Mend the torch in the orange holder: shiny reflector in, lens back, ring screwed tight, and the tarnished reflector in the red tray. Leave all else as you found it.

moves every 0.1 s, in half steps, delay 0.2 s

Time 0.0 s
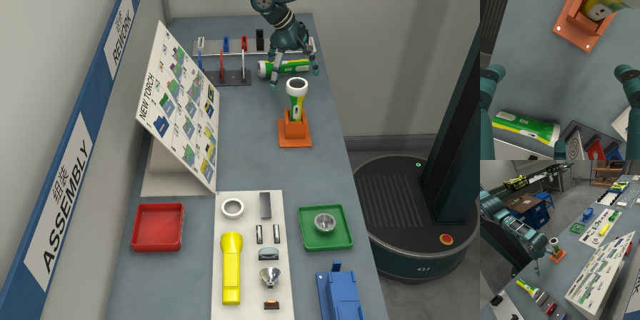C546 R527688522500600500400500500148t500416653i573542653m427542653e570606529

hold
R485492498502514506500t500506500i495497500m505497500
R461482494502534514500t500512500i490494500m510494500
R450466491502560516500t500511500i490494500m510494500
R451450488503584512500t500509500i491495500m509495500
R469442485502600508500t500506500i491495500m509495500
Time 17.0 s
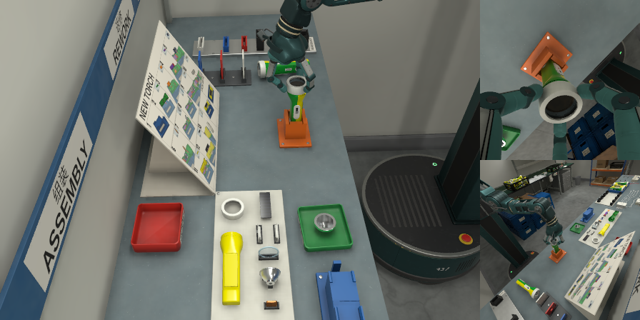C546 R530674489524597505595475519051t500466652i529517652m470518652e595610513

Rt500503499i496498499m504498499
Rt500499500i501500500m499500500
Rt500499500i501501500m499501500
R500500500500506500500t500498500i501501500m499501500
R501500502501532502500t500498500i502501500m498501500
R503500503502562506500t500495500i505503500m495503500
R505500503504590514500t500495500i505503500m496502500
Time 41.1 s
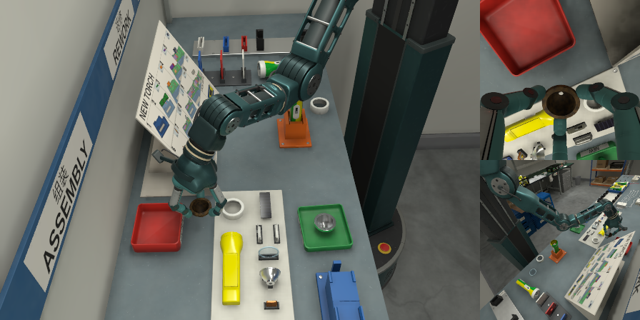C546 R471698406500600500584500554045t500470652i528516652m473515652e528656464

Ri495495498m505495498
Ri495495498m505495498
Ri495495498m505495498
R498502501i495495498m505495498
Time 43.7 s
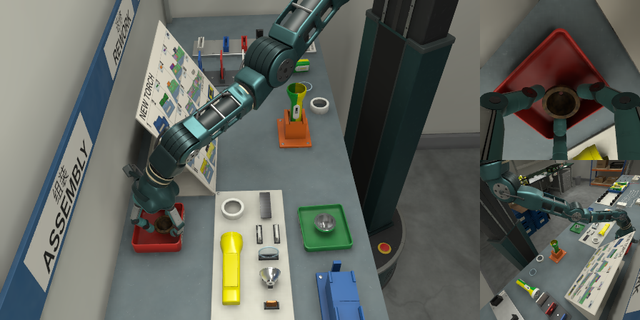C546 R448710405500600500594500533049t500468653i530517652m472516652e511636455

R506450498500498500500i507504500
R519452495500494500500i504502500
R533462493500488500500
R549478491501484498500
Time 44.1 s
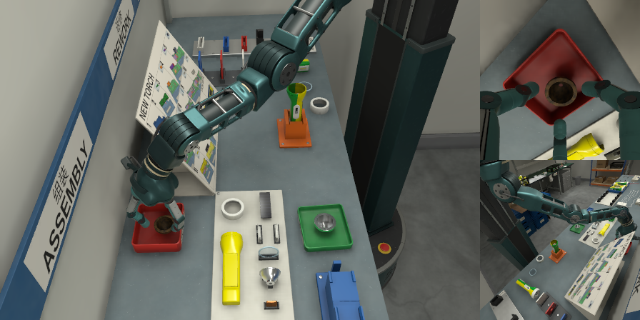C546 R449701404499600500594501534068t500458653i537521652m464521652e514640457

R557490489501480498500
R553498488500482500500
R539500492500488500500
R522500496500494500500
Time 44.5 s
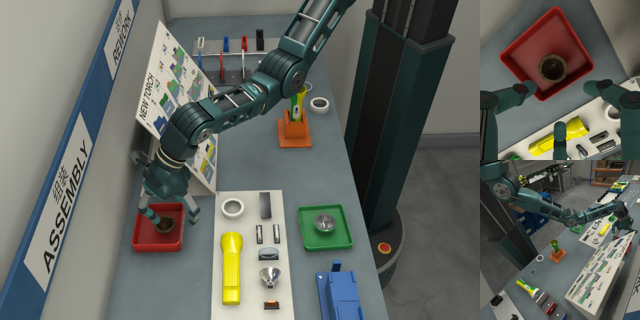C546 R460696402500600500589500545069t500457653i537522652m463522652e521648459

hold
hold
hold
hold
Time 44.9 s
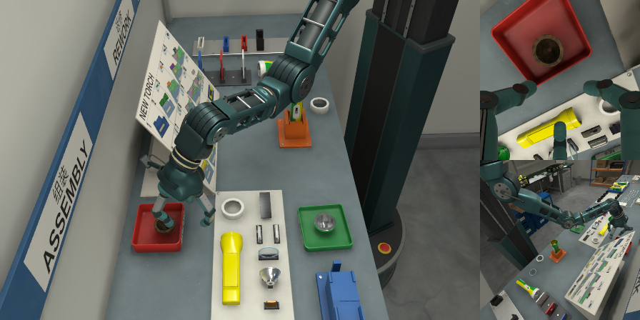C546 R464696401499600500587501549069t500457653i537522652m463522652e523649459

hold
R500494500
R500482500e498480499
R499466498e498462499
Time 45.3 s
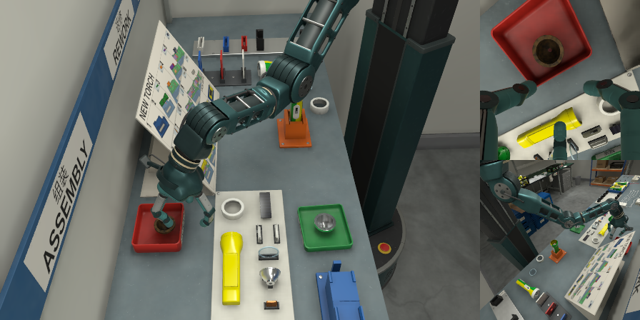C546 R464696401500600500587500549069t500457653i537522652m463522652e522649459

R500452500e498452499
R501444502e498454499
R500448500e498454499
R500456500e498456501
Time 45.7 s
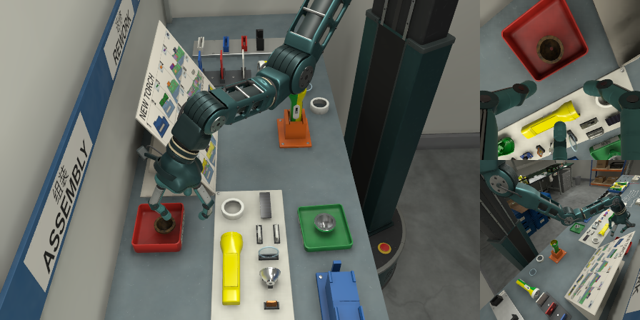C546 R464686401500600500587500549069t500457653i537522652m463522652e522640459

R500458500e500456500
R500458500e500456500
R500456500e500456500
R500456500e498456501
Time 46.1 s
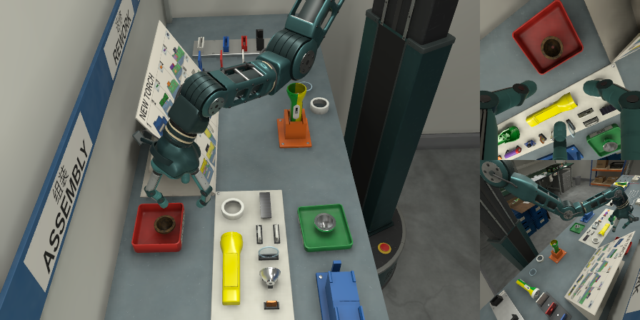C546 R463677401500600500587500549069t500457653i537522652m463522652e522631459

R500462500e500458500
R501474502e501462502
R501490502
hold
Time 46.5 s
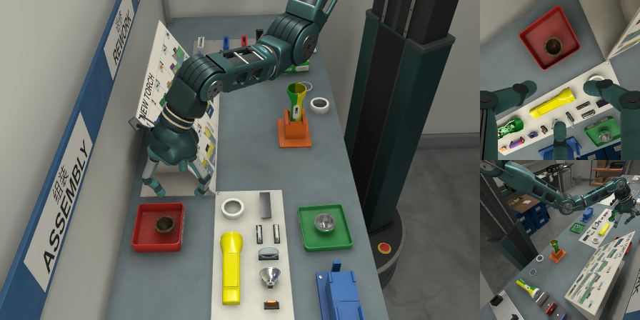C546 R464669401500600500587500549069t500457653i537522652m463522652e522622459

hold
hold
hold
R518498499500496500500
R539498500500490500500
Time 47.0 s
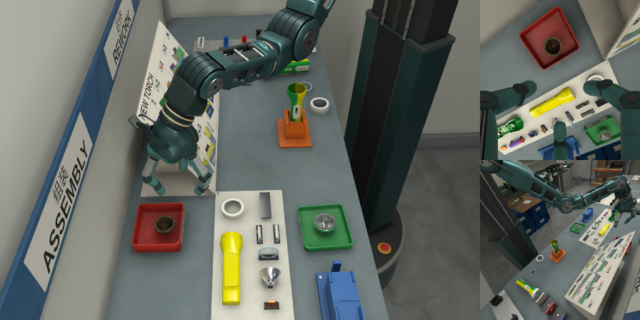C546 R464669401500600500587500549069t500457653i537522652m463522652e522622459

R569500502500484500500
R590500503500480500500
R604500503499478498500
R610500502501476498500
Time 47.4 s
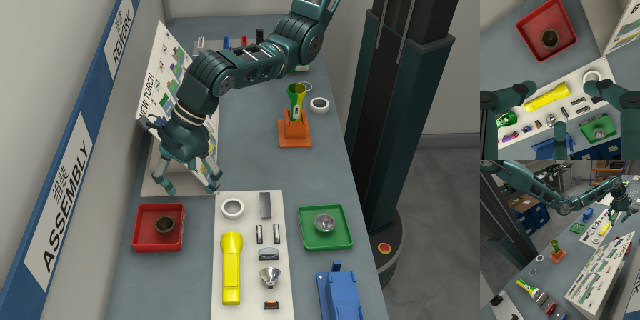C546 R474669402499600500583501556070t500457653i537522652m463522652e530629462

R610500502502476499500
R610500502500476500500
R608500502499476498500
R608502502501476498500
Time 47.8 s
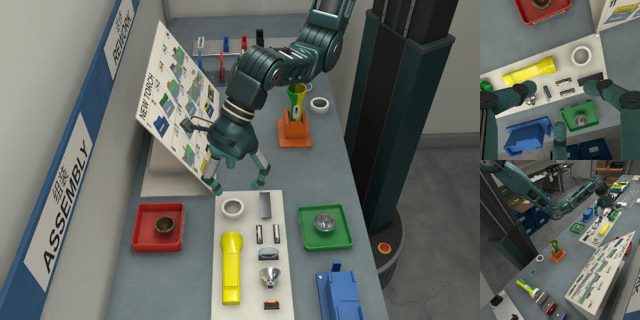C546 R497669402499600500572501569070t500457653i537522652m463522652e543637468

R608500502501476498500
R606500503501476498500
R594504504500478500500
R581514501500482500500
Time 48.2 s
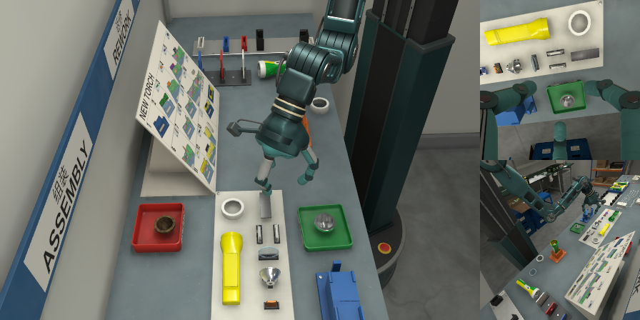C546 R520669403500600500558500581070t500457653i537522652m463522652e552641473

R565536501499486498500
R552560501501488498500
R537584500501490498500
R527598499
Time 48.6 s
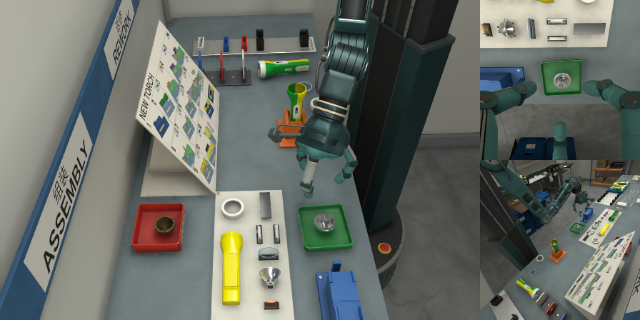C546 R536674403500600500548500588070t500457653i537522652m463522652e558644478

R515604502498498501500
R509596502498498501500
R502572501
R500548500
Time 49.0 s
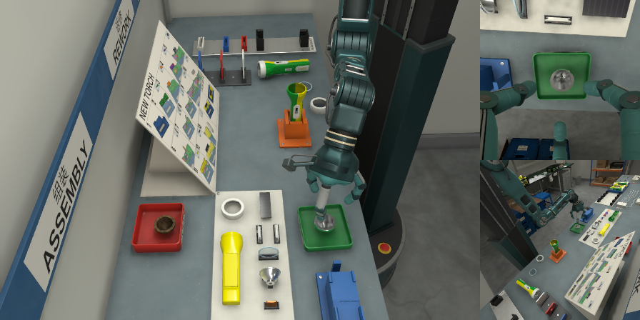C546 R542695403500600501544500590070t500457653i537522652m463522652e560646484

R500524500
R500506500
hold
hold
